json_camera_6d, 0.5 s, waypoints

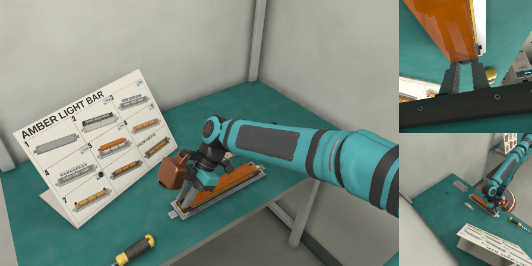R -45 189 869, -46 84 29, 55 53 -65, 19. Camera 732, -1 -78 -63
{"arm": {"position": [-0.045, 0.189, 0.869], "rotation": [0.698, 0.137, 0.703, 0.550, 0.526, -0.649], "gripper": 0.019}}

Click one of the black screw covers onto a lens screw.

{"arm": {"position": [-0.046, 0.188, 0.868], "rotation": [0.699, 0.141, 0.701, 0.550, 0.521, -0.653], "gripper": 0.029}}
